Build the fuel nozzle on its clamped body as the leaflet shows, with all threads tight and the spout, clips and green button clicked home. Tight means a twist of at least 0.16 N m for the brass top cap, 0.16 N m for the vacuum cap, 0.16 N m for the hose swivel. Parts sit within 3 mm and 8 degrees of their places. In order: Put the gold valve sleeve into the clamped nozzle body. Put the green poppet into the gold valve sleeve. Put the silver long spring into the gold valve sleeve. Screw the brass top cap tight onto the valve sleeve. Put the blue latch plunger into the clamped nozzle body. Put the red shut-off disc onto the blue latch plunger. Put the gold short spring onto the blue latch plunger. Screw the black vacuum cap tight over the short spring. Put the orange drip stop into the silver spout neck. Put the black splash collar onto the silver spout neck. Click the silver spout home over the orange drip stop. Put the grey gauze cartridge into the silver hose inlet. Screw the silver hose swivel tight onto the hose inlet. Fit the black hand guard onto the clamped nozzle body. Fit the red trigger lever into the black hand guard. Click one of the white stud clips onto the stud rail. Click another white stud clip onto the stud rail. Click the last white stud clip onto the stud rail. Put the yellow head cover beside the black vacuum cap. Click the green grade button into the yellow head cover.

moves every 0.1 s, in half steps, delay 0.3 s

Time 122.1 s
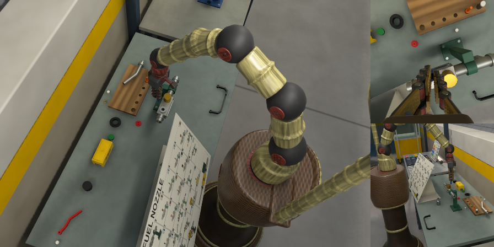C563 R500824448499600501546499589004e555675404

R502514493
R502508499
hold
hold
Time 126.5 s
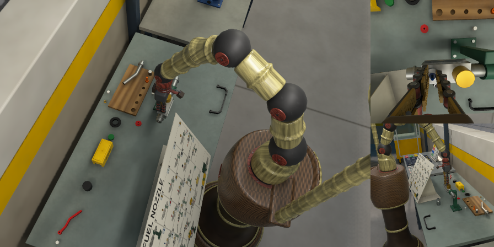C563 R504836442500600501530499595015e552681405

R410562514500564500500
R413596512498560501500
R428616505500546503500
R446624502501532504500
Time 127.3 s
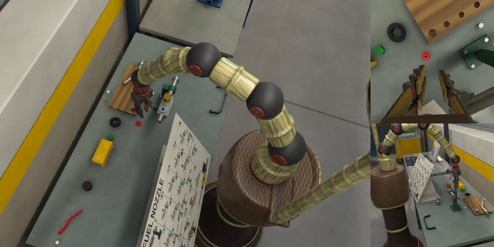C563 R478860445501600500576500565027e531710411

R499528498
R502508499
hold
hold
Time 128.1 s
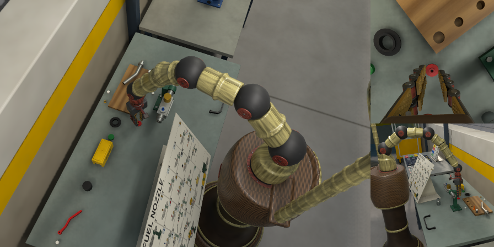C563 R474877445500600500580500560027e527723412

R502524499
R503522498
R502512499500500500483
R500502497
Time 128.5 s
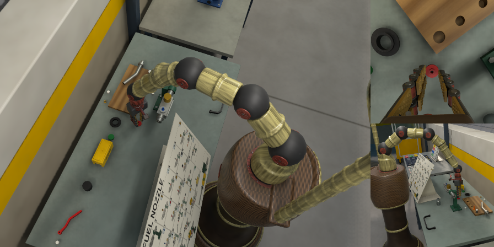C563 R474880445499600500580501559027e526726413

hold
hold
hold
hold
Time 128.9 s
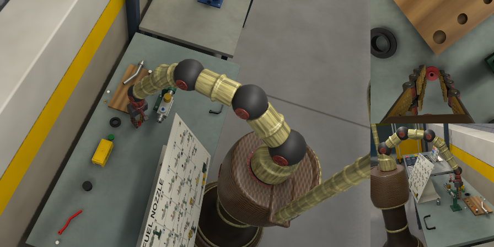C563 R474883445499600500581501559027e526727413

hold
hold
R503496498
R503488498
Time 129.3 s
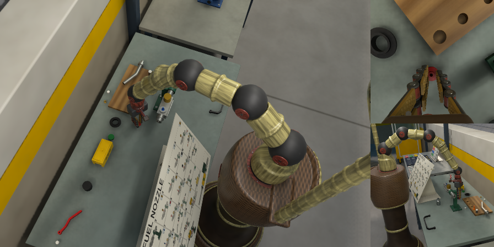C563 R474883445499600500580501559013e526728413

R503472498500498500500
R509442498501494502500
R518414496501490502500
R529388495500486500500
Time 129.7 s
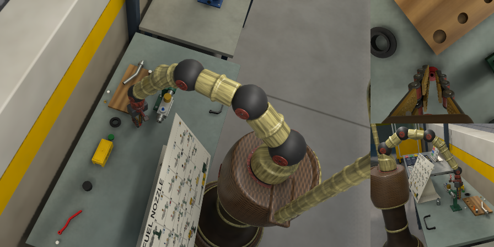C563 R474882445500600500580501559013e526726413

R538374493500480497500
R544368494500476497500
R549370492499472498500
R558374490499468498500
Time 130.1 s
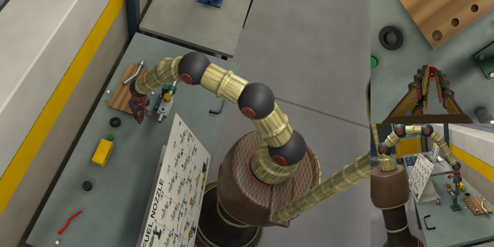C563 R478865445499600500576501566013e533707410

R568380490499464498500
R579392487500458497500
R581410487500454497500
R570448489500458497500
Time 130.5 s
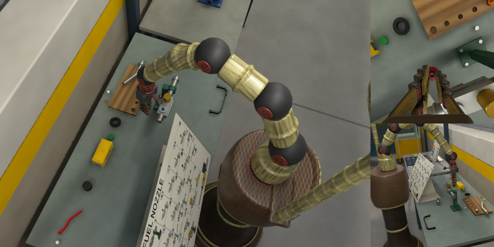C563 R488840444498600500561501579013e546686405

R552484492499468498500
R526510495498480497500
R509514498
R502510499
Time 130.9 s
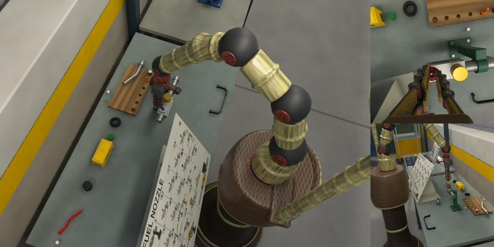C563 R503825442498600501536500593013e557674401

hold
hold
hold
hold
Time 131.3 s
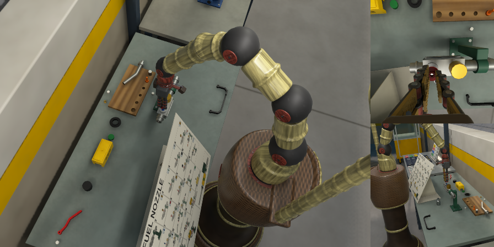C563 R504828442500600500530501595013e556675402

R499502498501500502500
R499508498
R500510497
R500510497
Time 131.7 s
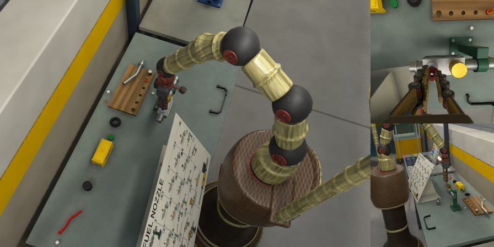C563 R505828442500600500530500595013e556675402

R502512496
R503512498
R503506498
hold
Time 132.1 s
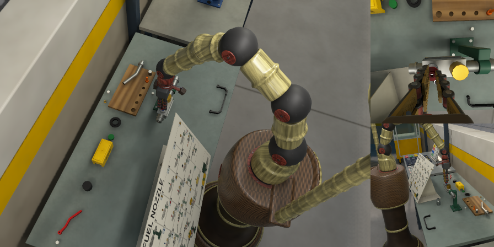C563 R504831442499600500530500595013e555677403

hold
hold
R500504497
R500512497
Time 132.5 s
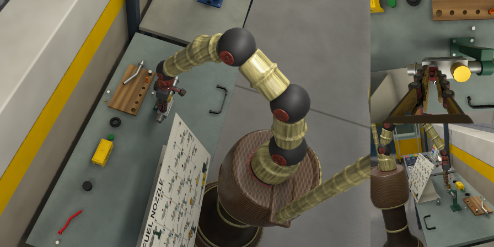C563 R505833442499600500530500595013e554678404

R502516499
R502512499500500500509
hold
hold
hold
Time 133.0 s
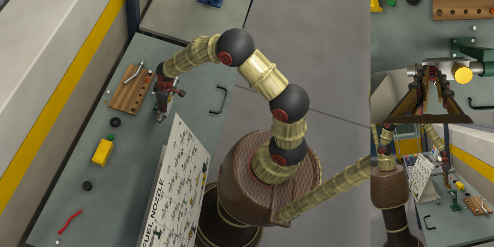C563 R504835442499600500530500595013e553680405

hold
hold
hold
hold
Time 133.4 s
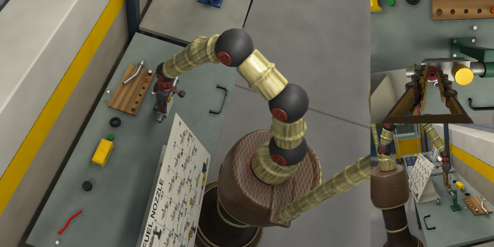C563 R505836442499600500530500595022e553680405

R499492498
R491484502501502502505
R466476509502504503500
R438476518504506505500
R407488530504508505500
R387500537505510506500
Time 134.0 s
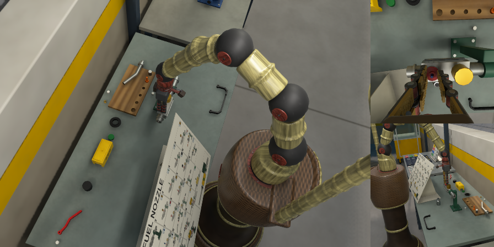C563 R503834442499600500531500595022e553679404

R381520542505512509500
R386532546506514511500
R393544548507514512500
R397550550508514514500
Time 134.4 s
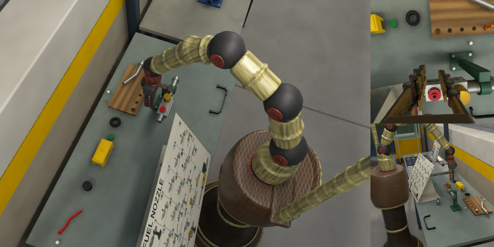C563 R484833449496600503536499593027e543688406

R400560550505514514500
R401568549504514512500
R406576548506510511500
R410582544506508511500
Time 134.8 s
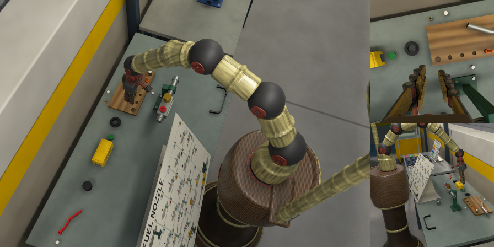C563 R461843458489599507545498589027e532705411

R419582540505508509500
R427578536505508509500
R441568531
R457558523502502506500
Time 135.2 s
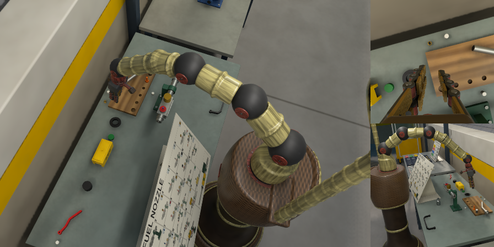C563 R442859468485598510552499586027e523730416

R477540513
R491524505
R500508500
hold
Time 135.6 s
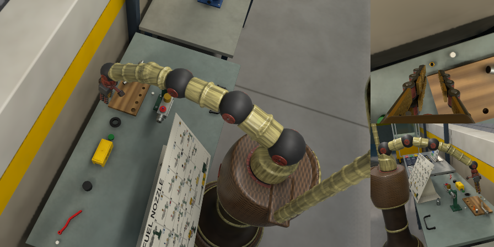C563 R430873474482598511554500584027e519752417

hold
hold
R502504499501502502500
R500512500
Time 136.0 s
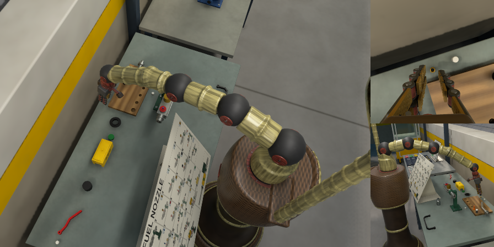C563 R429876474481598512554500584027e519754417

R500522500
R498526501
R500524500
R500514500501500502483
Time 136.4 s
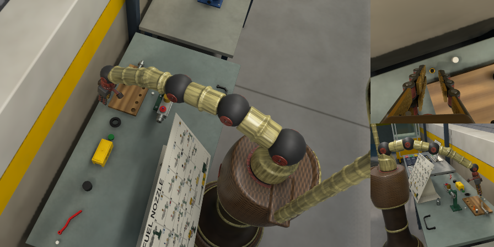C563 R429878475481597512555500583027e519758417

R503502498
hold
R505498496
hold
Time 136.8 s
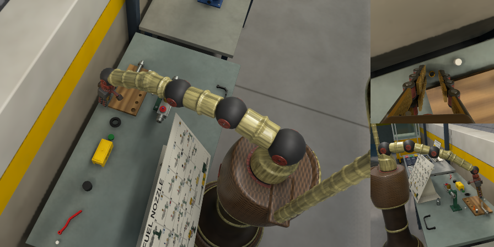C563 R428883475481597512555500583027e520764417

hold
hold
hold
R504494495
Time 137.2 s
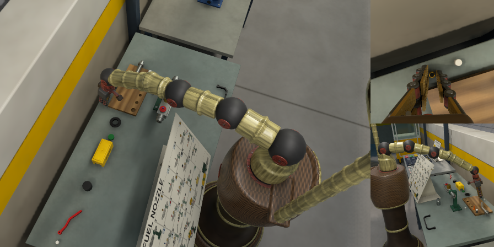C563 R428883475480597513555500583012e520765417

R504486495
R508474494
R521454488500498500500
R541440481500496500500
R559434472502494499500
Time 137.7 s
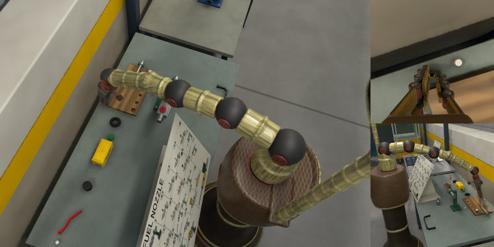C563 R428883475481597513555500583012e520762417

R570436466502494499500
R579438461499492498500
R589434458499490498500
R598428454499490498500
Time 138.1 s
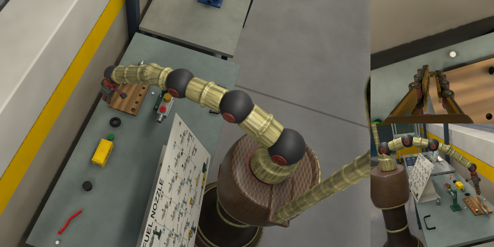C563 R436872472480597513553500585012e522737416

R602424451499490498500
R603424450498490497500
R602424451498490497500
R602426451499490498500
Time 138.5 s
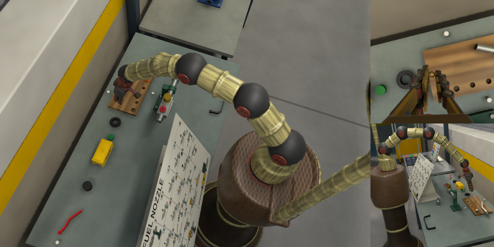C563 R454859464479597512547500588012e532712414

R600426453499488498500
R603426453498488497500
R600424453498490497500
R600428453499490498500
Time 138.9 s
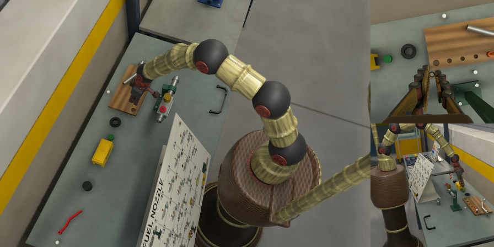C563 R475844455478597510541500591012e545692408

R596432454499490498500
R581448460499490498500
R558474473
R533500484500496497500
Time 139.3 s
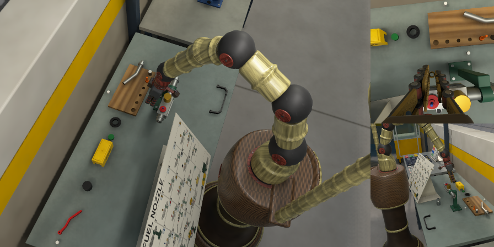C563 R495830446477597509534500594012e561675401

R512512493
R503510498
R502504499499500498500
R503498498
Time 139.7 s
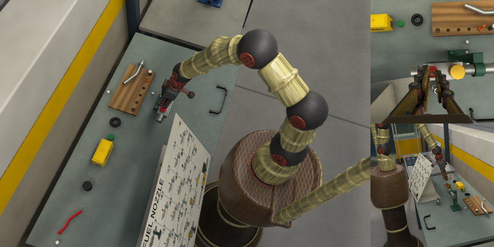C563 R506826442478597508531499595012e566672398

hold
hold
R500502497498500501500
R499508498
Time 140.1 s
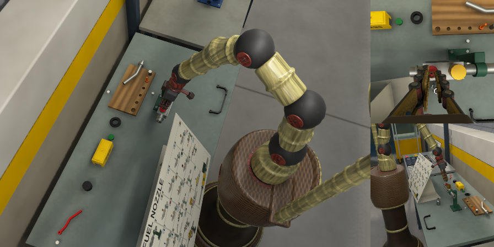C563 R506828442478597508530499595012e565672398

R499512498
R500512500500498500500
R502512499
R503510498500500500500
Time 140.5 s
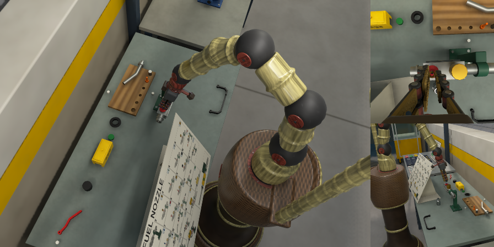C563 R506829442478597507531500595012e565674399

R503506498
hold
hold
R500496497
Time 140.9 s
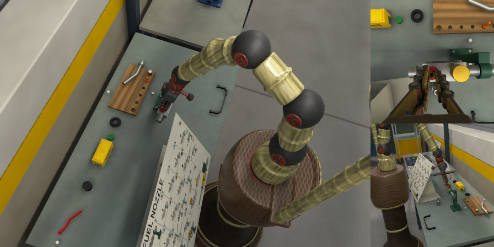C563 R506832442478597506530500595012e564676400

hold
R500498497
R503504498
R503506498500500500510
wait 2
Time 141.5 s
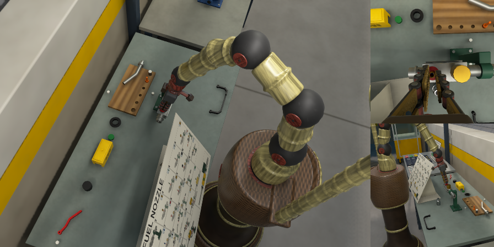C563 R505833442478597507530500595012e563676400

hold
hold
hold
hold
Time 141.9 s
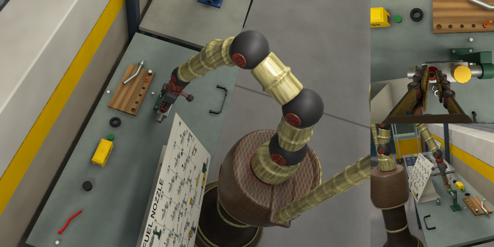C563 R506833442478597506530500595021e563677401

hold
R502488496
R499480493502494499534
R484470477505478496500
R464466460508460494500
R435468439510438490500
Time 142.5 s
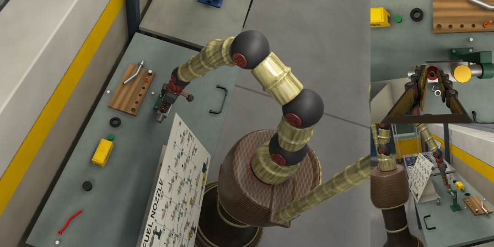C563 R506833441478597506530500595022e563676401

R415478424513420487500
R405492417512412486500
R405506414510412487500
R408520414509416488500
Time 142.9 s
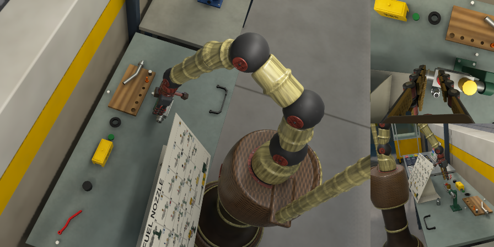C563 R494827430482598506490493599034e558673393

R412534414507418489500
R415542414505420491500
R415544414504420492500
R415546414502422493500
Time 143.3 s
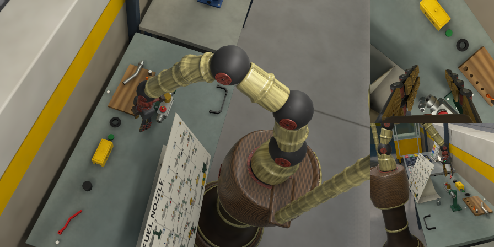C563 R475831413490599504435490575056e545680385

R414548415501424494500
R415550417501436494500
R415550417499448496500
R416552418499460498500
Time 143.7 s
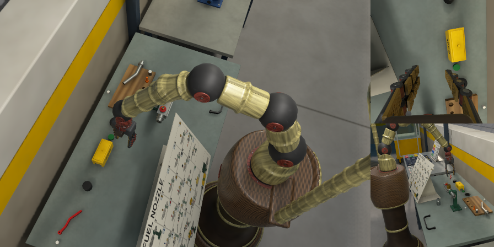C563 R458841395495600502405494529056e530692378

R417552420499466498500
R419554421499470498500
R416554421497470500500
R420554423498472501500
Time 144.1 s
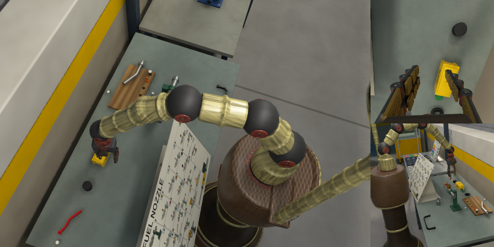C563 R441852378499600502400499498056e517708369

R426552431498474501500
R445548446498480501500
R466544466498486501500
R485532487
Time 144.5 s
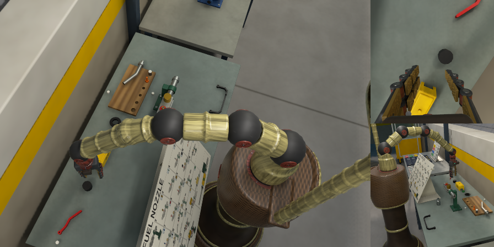C563 R424863362500600501403501477056e508728360

R497518500
hold
hold
R503496500498500501500
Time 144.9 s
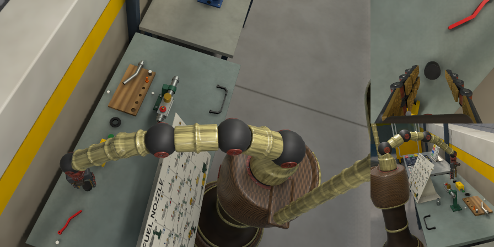C563 R419871357501600501404501471056e505739357

R503498500
hold
R502500503
R502504506
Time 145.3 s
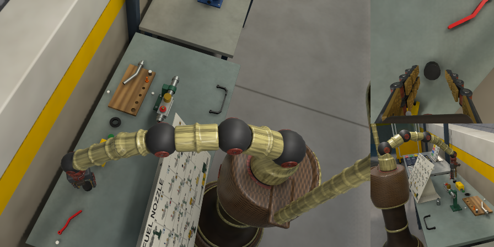C563 R419871357500600500404500471056e505739357

R503514508
R502522509
R502528506
R504528505
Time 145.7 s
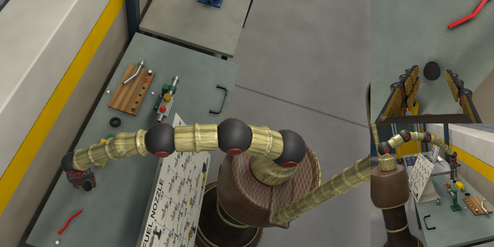C563 R419873358500600500404500471056e505741358

R504522502
R504514502
R504506502500500503480
hold
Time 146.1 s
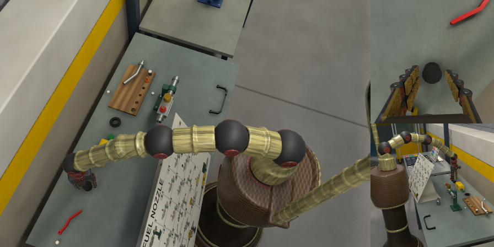C563 R419879358500600500404500471056e504745358

hold
hold
R503496500
hold
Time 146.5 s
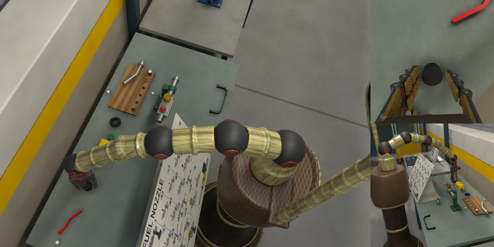C563 R419881359499600500404499471055e504747358

hold
hold
hold
hold
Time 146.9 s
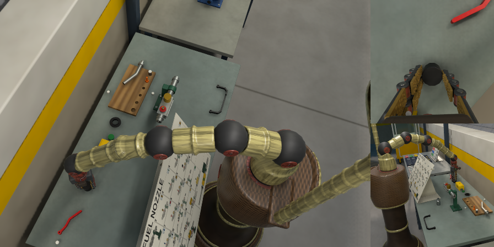C563 R419881358499600500404499471041e504747358

R504490502
R504482502
R513466510
R528452524500498500500
R550440545499494498500
